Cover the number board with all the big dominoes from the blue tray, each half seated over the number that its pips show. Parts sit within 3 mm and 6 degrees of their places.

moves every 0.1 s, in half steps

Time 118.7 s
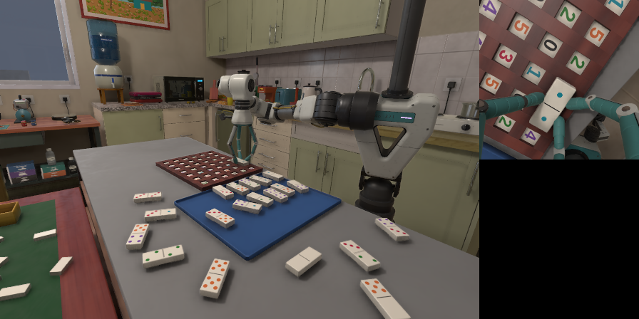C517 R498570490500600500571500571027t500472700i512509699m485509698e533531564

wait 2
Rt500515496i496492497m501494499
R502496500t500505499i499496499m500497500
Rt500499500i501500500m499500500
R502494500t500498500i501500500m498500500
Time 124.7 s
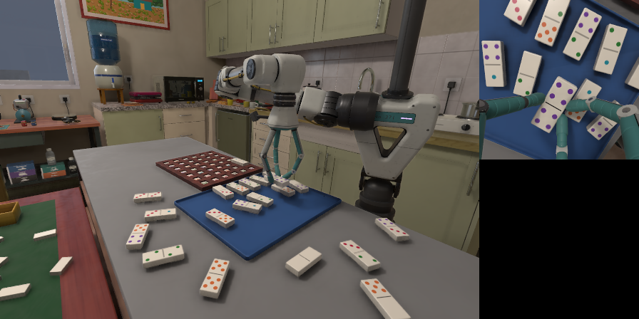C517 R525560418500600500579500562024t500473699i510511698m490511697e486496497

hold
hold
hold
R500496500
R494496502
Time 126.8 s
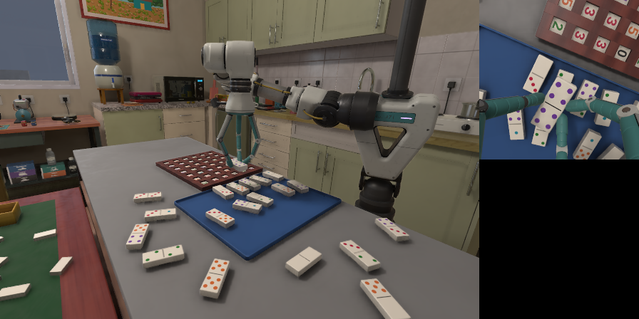C517 R494552427500600500582500558024t500472699i509510697m491510697e492492514

R429478543e516498538
R429480545500506502500e516500538
R429480549e516502538
R431484553500504502500e516504536
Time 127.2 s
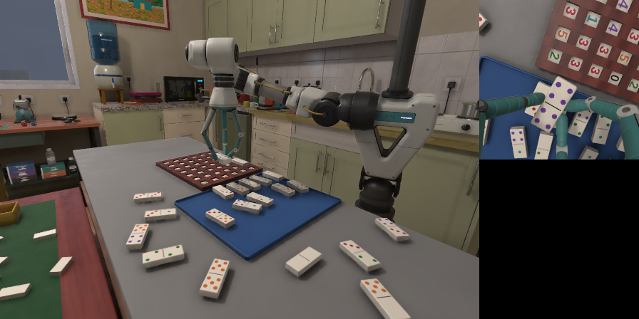C517 R482549433500600499583500555024t500472699i509510697m491510697e494492520

R431486557e516506536
R431488561502504500500e514508532
R431492563e514512534
R433498567e512520532
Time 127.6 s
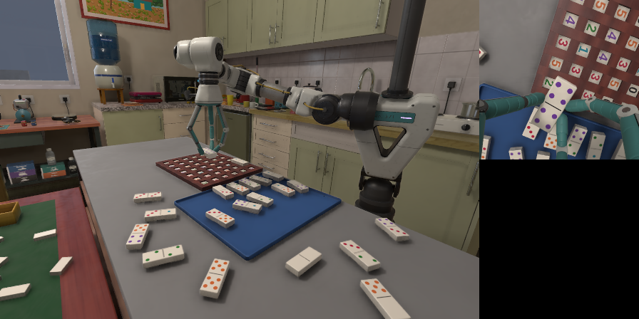C517 R471548443500600500584500554024t500472699i509510697m491510697e497493525

R435504567e510530532
R443508563500500502500e504546526
R451510555500498502500e498552516
R461510542e496554512
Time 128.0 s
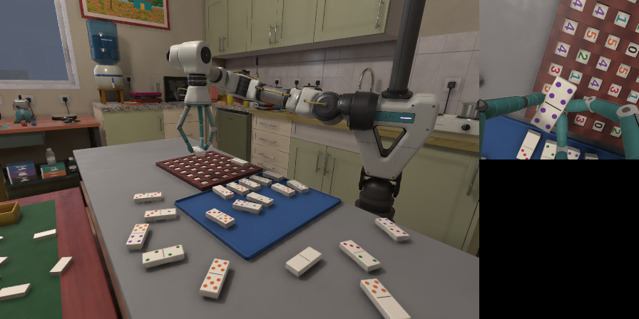C517 R461549452500600499584500554024t500472699i509510697m491510697e498499530

R468510536e496542506
R472512532502496502500e498534506
R474512532e500524506
R474514530500494500500e502522508
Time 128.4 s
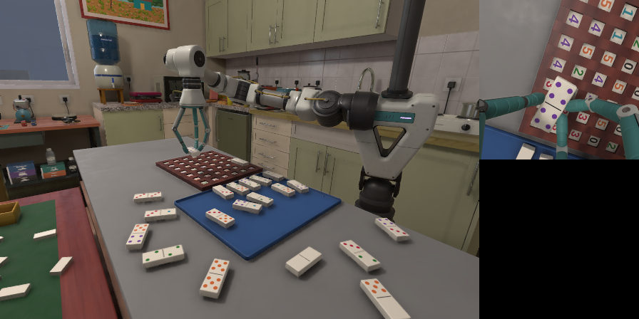C517 R457551456500600500583500555024t500472699i509510697m491510697e498504532

R474516530500494500500e502522508
R474518528500494500500e504518510
R476520526500494500500e500518504
R476520524502492502500e502516506
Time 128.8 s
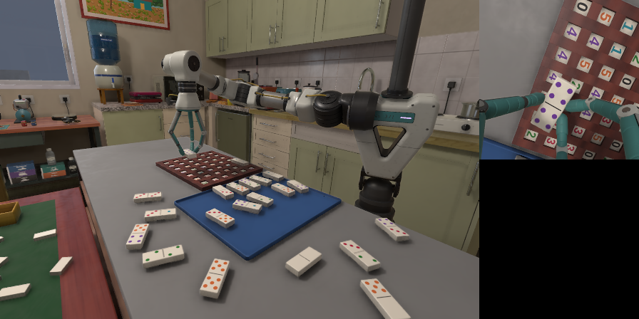C517 R452555461500600500581500558024t500472699i509510697m491510697e499507534

R478518522500492500500e500520504
R480518520500492500500e498518500
R482516518500492500500e498516500
R484516516500492502500e498514500
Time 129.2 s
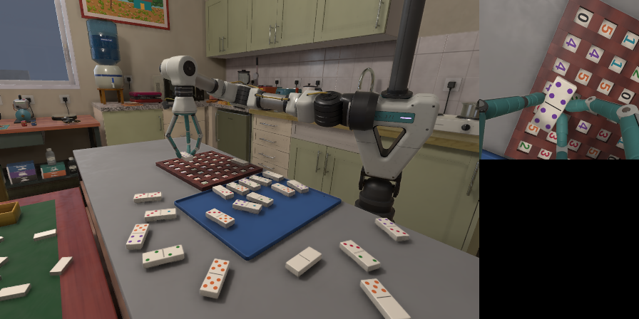C517 R448558464500600500579500562024t500472699i509510697m491510697e499509534

R486514512500492502500e498514500
R488514510500492502500e496516498
R488512510500492500500
R488510508500492500500
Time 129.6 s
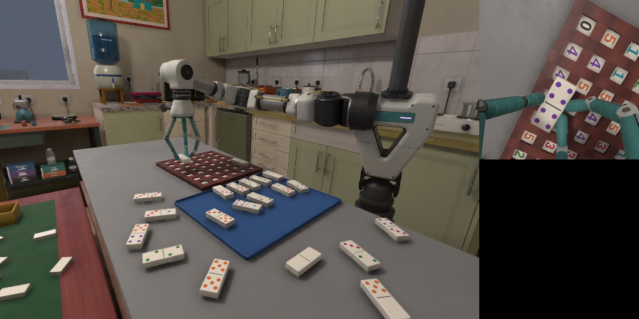C517 R446561466500600500576500565024t500472699i509510697m491510697e499511535

R490508506
R492506506500494500500
R494506504e494510496
R496504504500496500500e494512494
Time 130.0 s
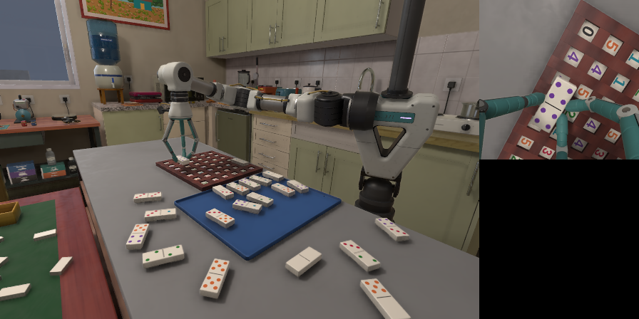C517 R444563467500600500574500567024t500472699i509510697m491510697e499512534

R496502502500496500500
R498500502
R500500502
R502498502500498500500
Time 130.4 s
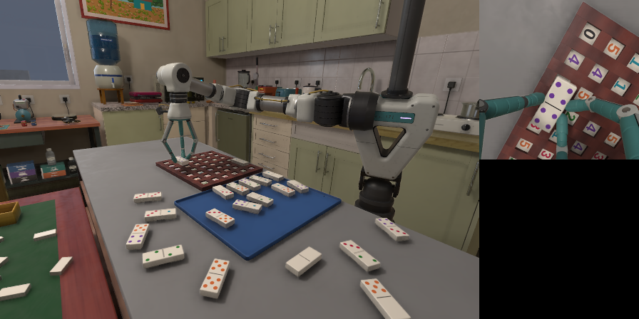C517 R443563467500600500573500568024t500472699i509510697m491510697e499513534

R502498502
hold
hold
hold
R502514498
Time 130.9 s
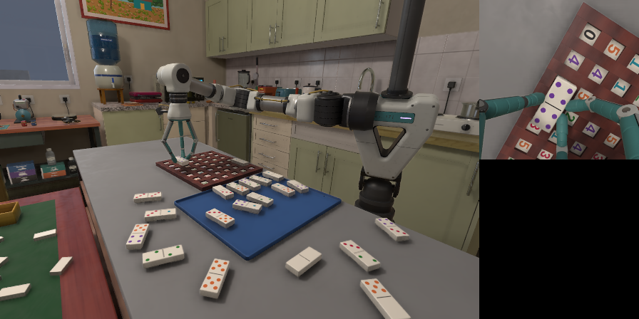C517 R443563467500600500572500569024t500472699i509510697m491510697e499513534

R502530498
R502538498
R502532500
R502522500
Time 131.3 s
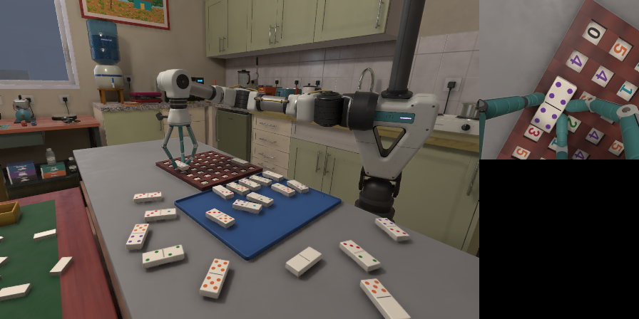C517 R443568467501600500572499569024t500472699i509510697m491510697e499513535

R502514500
R502508500
hold
hold
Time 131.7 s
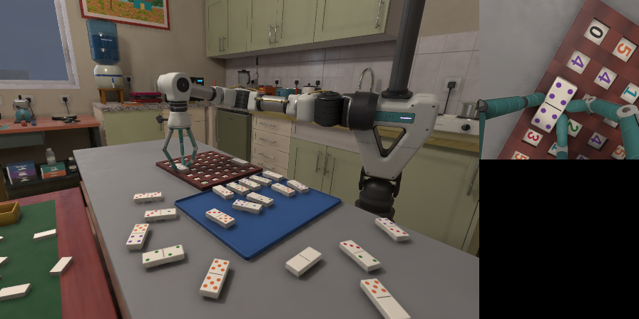C517 R443570467500600500572500569024t500473699i509510697m491510697e499513535

hold
Rt500508498i496495498m504495498
R502496500t500499500i500499500m500499500
Ri501500500m499500500
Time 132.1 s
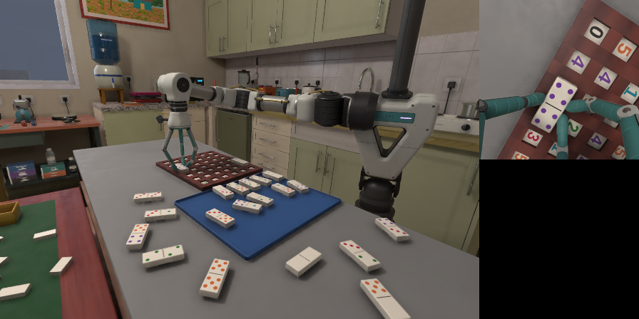C517 R443570467500600500572500569025t500472699i509511697m490511697e499513535

Rt500498500i502500500m498500500
R504490500t500498500i502501500m498501500
R504480500t500498500i503501500m497501500
R504464496500502502500t500495500i512504501m488504501
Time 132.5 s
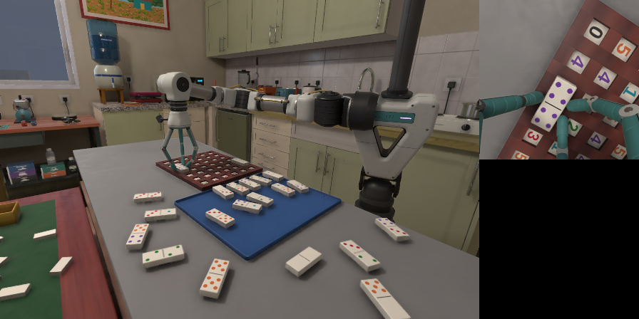C517 R443570467500600500572500569030t500469699i512512698m488512697e499513535

R504450486500504502500t500497500i513503501m488503501
R503444458500510500500t500499500m489502501
R503446424500516500500t500502500i505501501m495501501
R505458390500520500500t500504500i503500501m497500501
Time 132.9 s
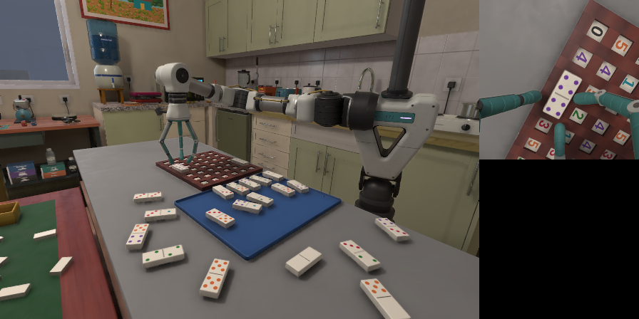C517 R443563464500600500574500567047t500467699i524515699m476515698e496514530

R504470366500522500500
R506480356500524500500e447506381
R506488350500524500500e452500377
R506492350500526502500e458498372
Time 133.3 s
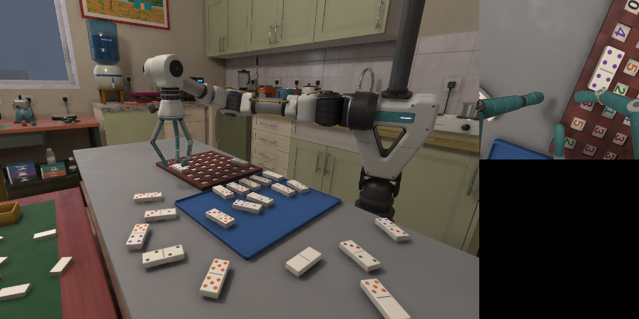C517 R443559441501600500583500556047t500470699i526515699m474515699e488515513

R506494348500526502500
R506496348500524502500
R506498348500524502500
R506498350500524502500
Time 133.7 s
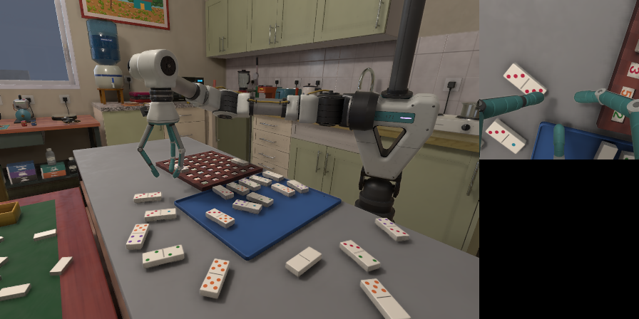C517 R444559417500600500590500544047t500470699i526515699m474515699e483514492

R506496350500526502500
R506498350500526500500
R506500350500526500500
R506506350498524502500
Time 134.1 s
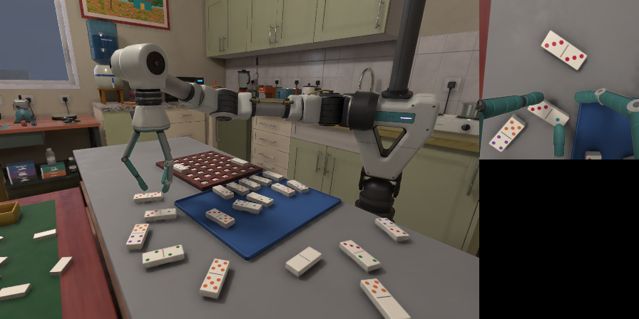C517 R444559393501600501595499531047t500470699i526515699m474515699e484513469

R506512354498524502500
R506524368498522502500
R507536390500520502500
R505544422500516502500
